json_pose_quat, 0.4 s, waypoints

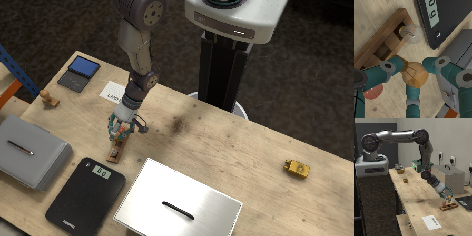R 516 -155 78, 65 -22 -73, 38 -73 57, 23, tips 0 -19 123, 15 9 123, -16 9 123. Camera 731 205 875, -40 -23 -89, -45 89 -3
{"arm": {"position": [0.516, -0.155, 0.078], "rotation": [0.223, 0.882, 0.291, 0.295], "gripper": 0.023, "thumb": [0.000, -0.019, 0.123], "index": [0.015, 0.009, 0.123], "middle": [-0.016, 0.009, 0.123]}}

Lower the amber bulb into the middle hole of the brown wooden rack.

{"arm": {"position": [0.519, -0.158, 0.055], "rotation": [0.219, 0.887, 0.288, 0.288], "gripper": 0.008, "thumb": [0.000, -0.016, 0.122], "index": [0.013, 0.007, 0.122], "middle": [-0.013, 0.007, 0.122]}}
